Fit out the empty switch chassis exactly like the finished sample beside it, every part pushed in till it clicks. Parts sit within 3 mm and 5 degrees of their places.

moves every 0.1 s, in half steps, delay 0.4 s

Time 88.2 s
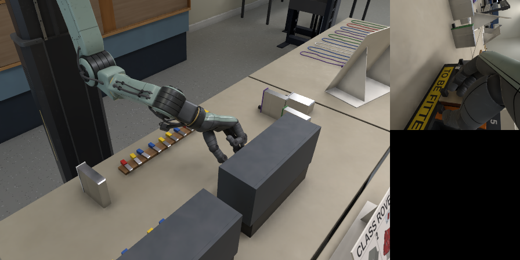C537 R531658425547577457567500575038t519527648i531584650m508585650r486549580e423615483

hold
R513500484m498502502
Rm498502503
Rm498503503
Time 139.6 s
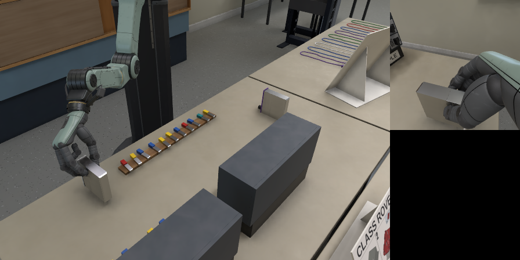C537 R427658416545582464437500423021t520535648i531575650m508575650r486549572e431643543

R602474529499502497500m499485493r500502499
R606480529
R606488529500500500500
R603494530
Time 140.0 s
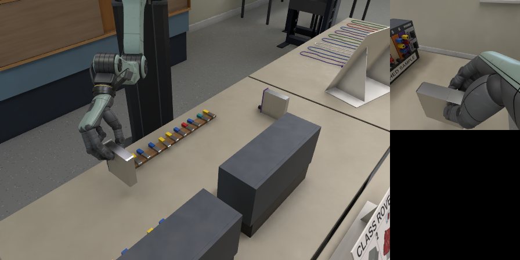C537 R447648422544582463436499423021t520535648i531575650m508575650r486550569e439644545

R603498530
R603500530499500497500
R603502530
R603504530
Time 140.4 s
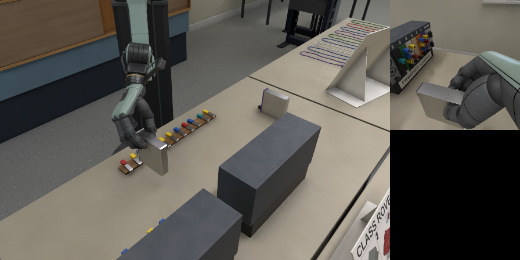C537 R469644428543582462435499424021t520534648i531575650m508575650r486552568e448645548

R604506528500502500500
R602510529
R603512530501500498500
R599514530499500497500
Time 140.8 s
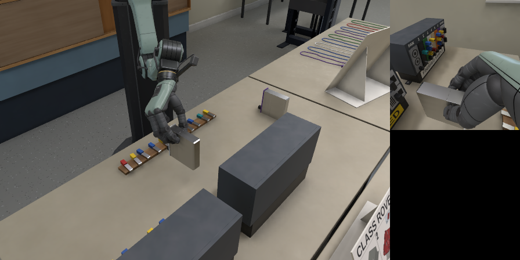C537 R492644435544581461434500425021t520534649i531575650m508574650r486552568e457645551

R588510525
R569508521
R538504511
hold
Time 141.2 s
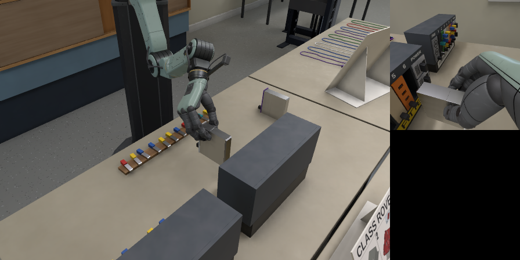C537 R515647441543581461433500426021t520534649i531575650m508574650r486552568e467644552

R499498502
hold
hold
R500498500
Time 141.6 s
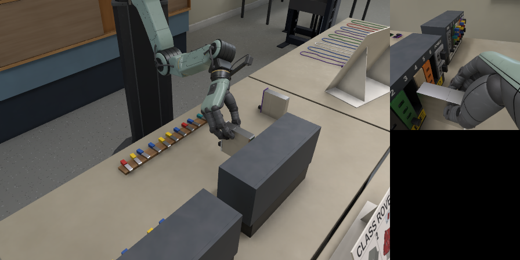C537 R530649445543581460433500426021t520534649i531575650m508574650r486552568e473642553

R507496492
R519492481502500501500
R523492477502498501500
R520494482502498501500
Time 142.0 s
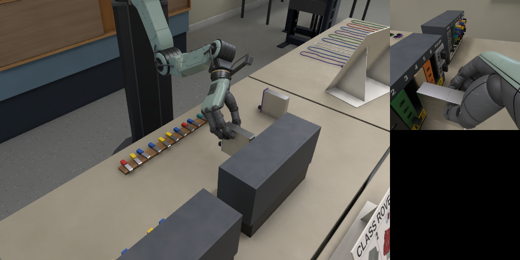C537 R530649446544581461433500426021t520534649i531575650m508574650r486552568e473642554

R513496487
R512496488
R508498491
hold
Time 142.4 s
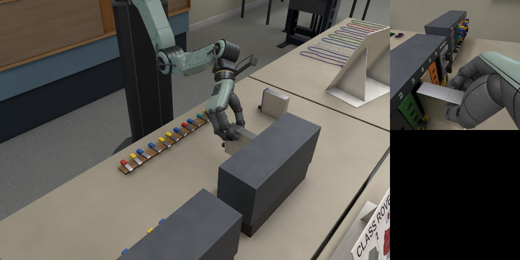C537 R534648442544581462434500425021t520534649i531575650m508574650r486552568e476639550

hold
hold
hold
hold
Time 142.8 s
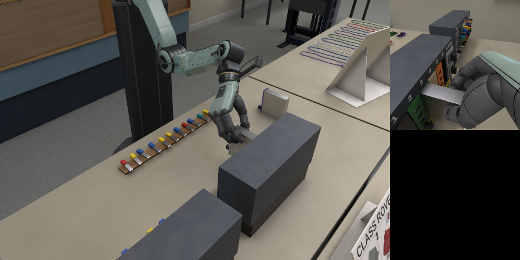C537 R536648440543582462434500425021t520534649i531575650m508574650r486552568e478637548

R512498491
R523498481
R526496476
R525496478
R514496488
